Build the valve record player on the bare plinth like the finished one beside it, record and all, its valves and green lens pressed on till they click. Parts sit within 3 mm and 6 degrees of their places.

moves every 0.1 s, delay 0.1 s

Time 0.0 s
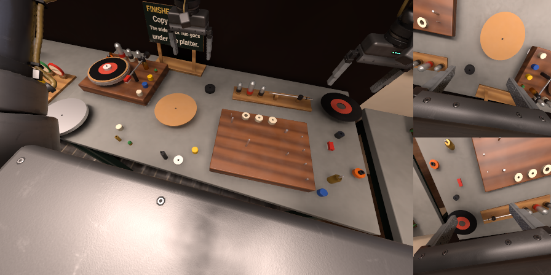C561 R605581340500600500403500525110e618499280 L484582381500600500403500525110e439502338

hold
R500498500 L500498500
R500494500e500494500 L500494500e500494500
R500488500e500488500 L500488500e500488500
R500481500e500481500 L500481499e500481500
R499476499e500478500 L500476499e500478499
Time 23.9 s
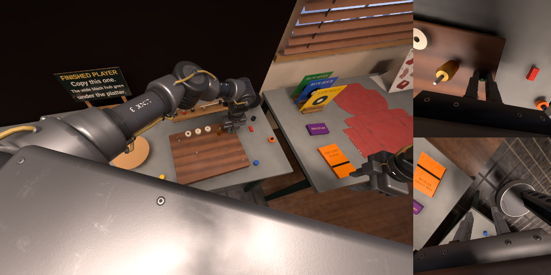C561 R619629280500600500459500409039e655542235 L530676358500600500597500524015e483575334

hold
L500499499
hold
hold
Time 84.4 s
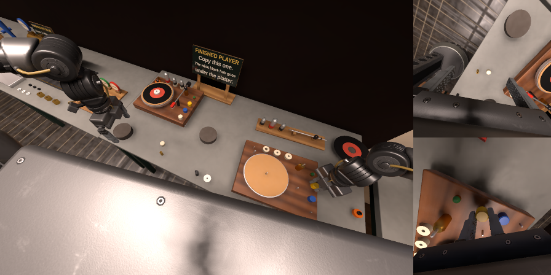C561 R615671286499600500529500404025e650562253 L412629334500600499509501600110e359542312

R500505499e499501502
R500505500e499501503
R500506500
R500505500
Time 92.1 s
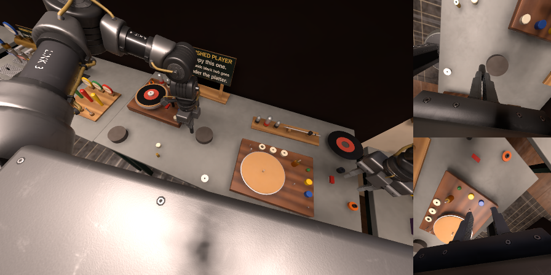C561 R620629280500600500550500414039e655543237 L480639344500600499535501594005e424543350

R501500498 B500500447
B500500440
B500500434
L501499500 B500500427
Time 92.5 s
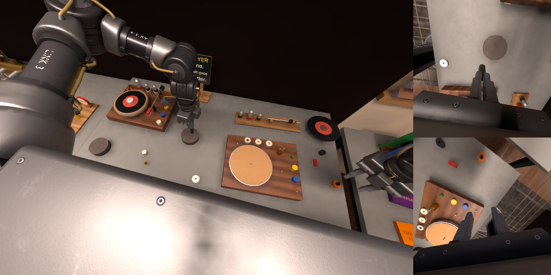C561 R620629280500600500550500414039e655543239 L480639344500600499535501594005e423543349

R500500499500501500500 B500500421
B500500419
B500500416
B500500415
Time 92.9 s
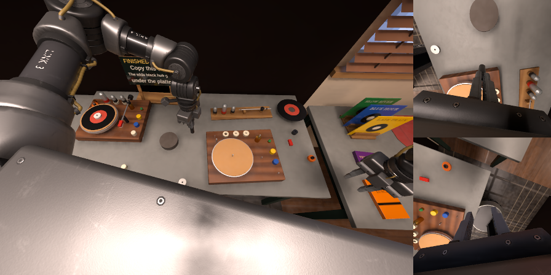C561 R620629280500600500549500413039e654543240 L480639344500600499535501594005e422543348

B500500414
B500500413
B500500415
B500500417
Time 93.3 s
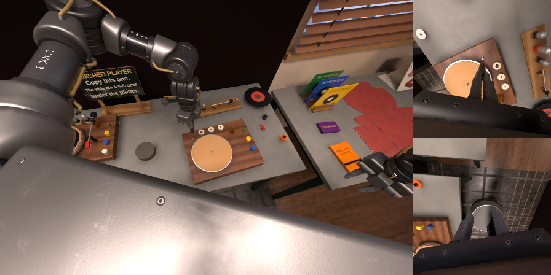C561 R620629280500600500549500413039e655543240 L480639344500600499535501594005e422543348

B500500422
B500500425
B500500431
B500500437
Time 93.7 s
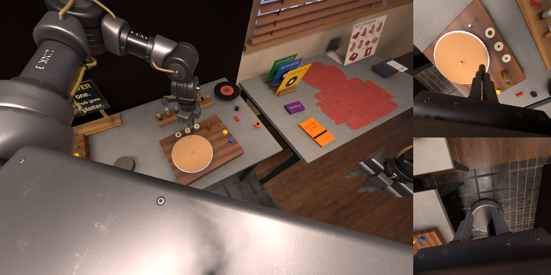C561 R620629280500600500549500413039e655543239 L480639344500600499535501594005e423543349

B500500444
B500500453
R499500501 L499500500 B500500461
L498500500 B500500470
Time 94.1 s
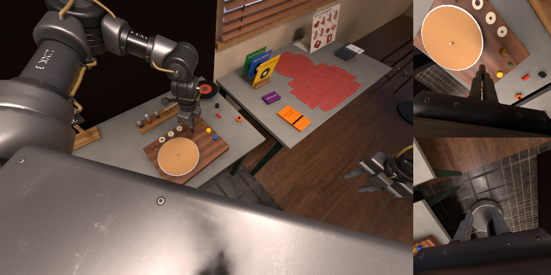C561 R620629280499600500549500413039e655543237 L480639344500600499535501594005e424543350

R499499501 B500500480
R499499501 B500500489
R499499501500499500500 L498500500500499500500
R499500501
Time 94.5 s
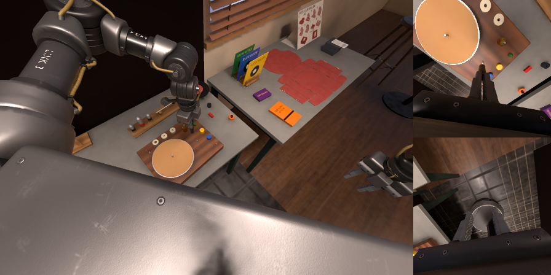C561 R620629280500600500549500413039e655543235 L480639344500600499535501594005e426543351

hold
hold
hold
L501503500500494500500
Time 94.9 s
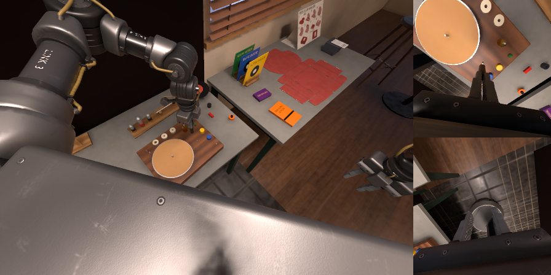C561 R620629280499600500550500414039e655543235 L480639344500600499534501594005e426543351

L502506500500487500500
L503511499500477500500
L505514500500470500500
L506516500500464500500
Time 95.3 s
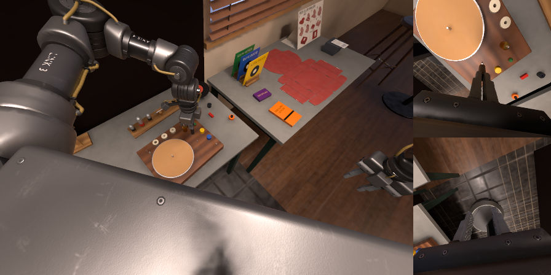C561 R620629280499600500550500414039e655543235 L481642344500600499514501599005e426546351

L506517500500462500500
L506519499500461500500e506518500
L506519499500461500500e508516500
L506518499500463500500
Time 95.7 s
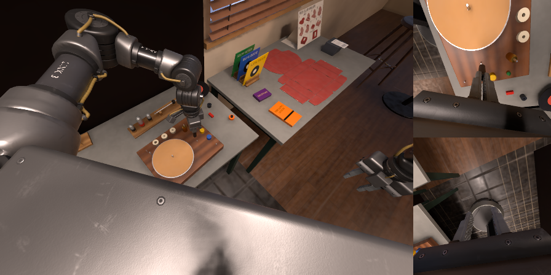C561 R620630280499600500550500414039e655543235 L483649344500600499465501594005e428553351

L505517499500468500500
L503516500500479500500
L501517500500490500500
L500512500
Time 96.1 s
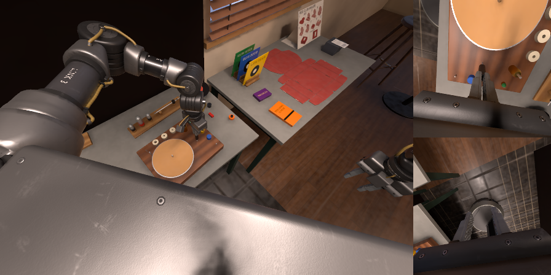C561 R620629280499600500550500414039e655543235 L485655343500600499433501574005e430559351

hold
hold
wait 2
L500500500
L500502500
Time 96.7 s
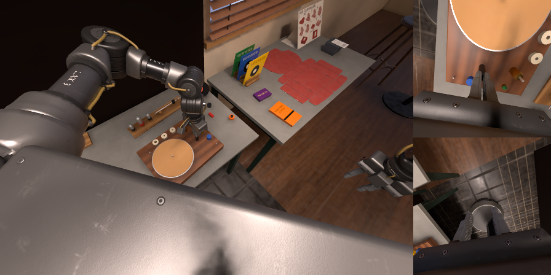C561 R620629280499600500550500414039e655543235 L485657344500600499432501574005e431561351

L499504500
L499506499
L499506500500499500500
L500506500
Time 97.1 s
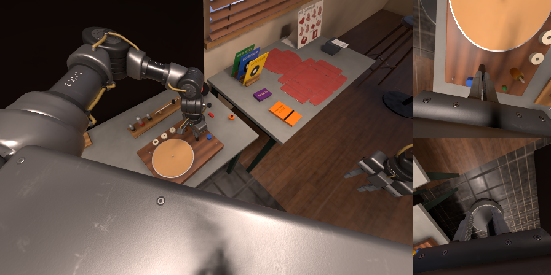C561 R620629280499600500550500414039e655543235 L485659344500600499433501574005e431562350

L500506500
L500506499
L500506499
L500505500
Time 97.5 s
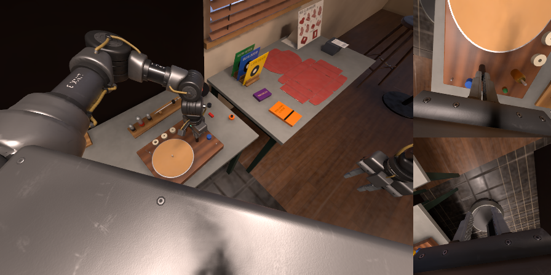C561 R620629280499600500550500414039e655543235 L485661344500600499432501573005e431564350

L500506500
L500505500
L499505500
L500503500
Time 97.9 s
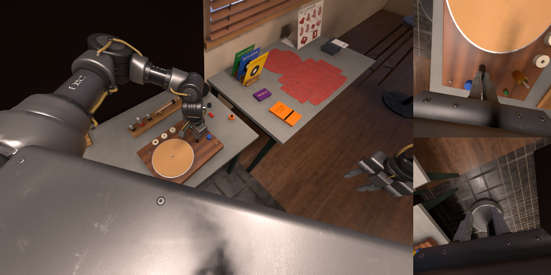C561 R620629280499600500550500414039e655543235 L485663344500600499432501573005e431566350

hold
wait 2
L500500500500500500521
hold
hold
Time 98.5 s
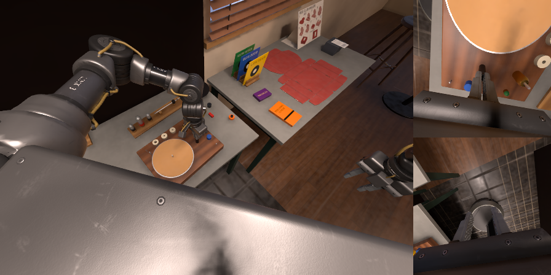C561 R620629280499600500550500414039e655543235 L485664344500600499432501573005e431566350

hold
hold
hold
L499499500
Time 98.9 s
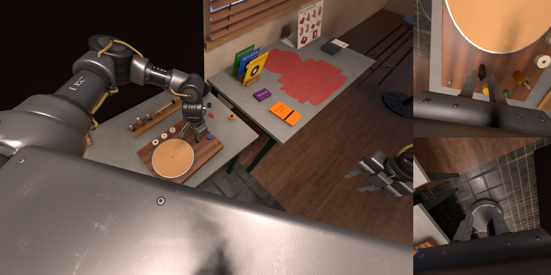C561 R620629280499600500550500414039e655543235 L485664344500600499432501573026e431566350

L498490500
L494481502500501500525
L479478508500504500500
L462482515500508500500e461480498
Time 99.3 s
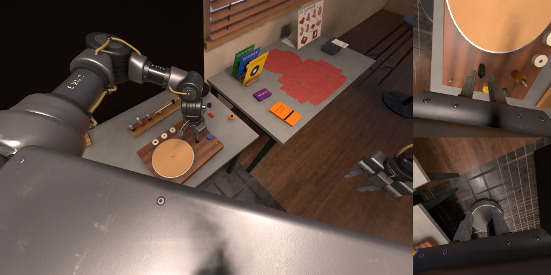C561 R620629280499600500550500414039e655543235 L484661344500600499432501573026e430564350

L446490521500511500500e448483494
L438497525500512500500e444486490
L434503525500512500500e443492486
L434501527500512500500e445491483
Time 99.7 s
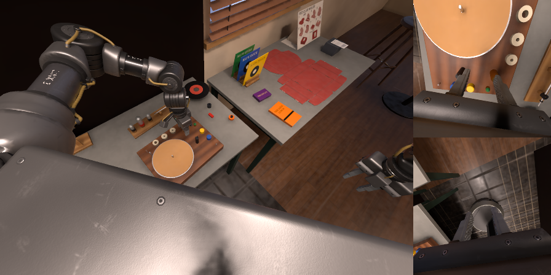C561 R620630280499600500550500413039e655543236 L466657351500600499442501581051e413558348

L436501526500513500500e452492482
L435501526500513500500e456492481
L435502526500513500500e460495480
L434502526501513500500e465494481
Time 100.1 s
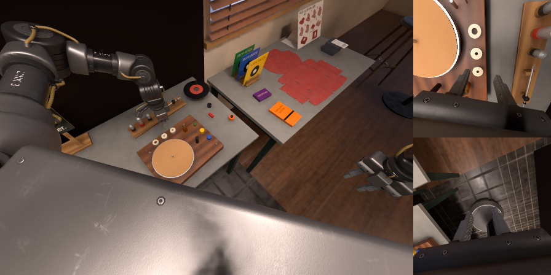C561 R620629280499600500550500414039e655543235 L441657361501600499456501590051e394555342

L434502526501513500500
L436502525501512500500
L441503523500511501500
L450504520500510501500
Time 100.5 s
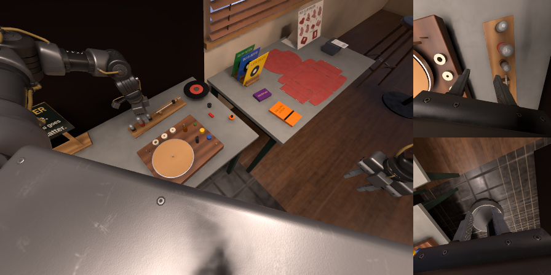C561 R620629280500600500550500414039e655543235 L416658371501600499472501596051e382553335

L468510513500507501500
L484514506
L496511502
hold
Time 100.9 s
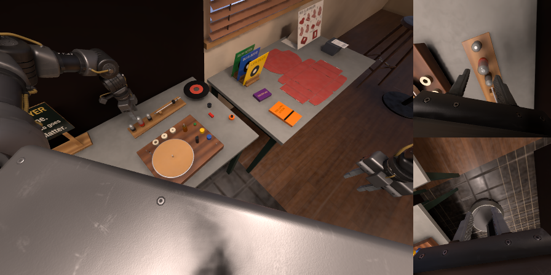C561 R620629280500600500550500414039e655543235 L402661377500600499481501598051e380555333

hold
hold
hold
L501509501
